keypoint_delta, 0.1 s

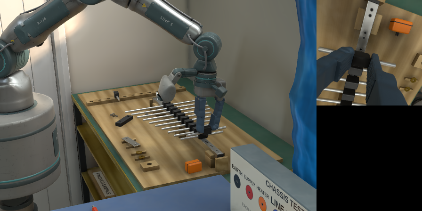R 105 595 1476, -9 100 -3, -94 -9 -33, 26. Base. Camera 707, -2 33 94, 100 5 0

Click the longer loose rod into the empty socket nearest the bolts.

R500502502492499495509501501 B500500500
